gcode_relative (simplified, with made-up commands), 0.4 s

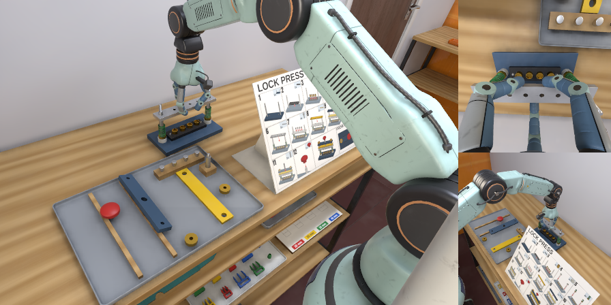R 651 0 114, 1 -2 -100, 44 90 -1, 42, tips 0 -28 146, 22 11 146, -30 17 147. Base. Camera -29 428 612, 57 -52 -64, -61 -79 9

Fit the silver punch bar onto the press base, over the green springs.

G91 G1 X-0.7 Y0.0 Z-23.9 A0.0 B0.0 C0.0 S27.0
